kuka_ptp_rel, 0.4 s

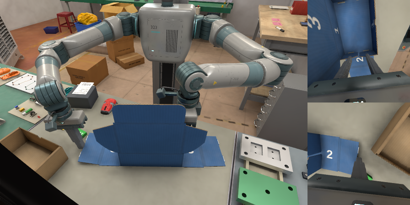R joints 83 35 -84 75 -91 88 -151, 716 -241 26, -1 10 -100, 18 -98 -10, 0. L joints 86 31 -80 94 87 -98 -18, 641 158 85, 0 0 -100, -98 -18 0, 56. Torso joints 610. Base. Camera 1077 147 595, -76 -17 -63, -21 98 -1

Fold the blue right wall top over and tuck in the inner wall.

R: PTP_REL {A1 -3.53, A2 2.07, A3 6.67, A4 -4.95, A5 10.93, A6 -1.47, A7 -7.88}
R: GRIP(0.5)
L: GRIP(56.2)
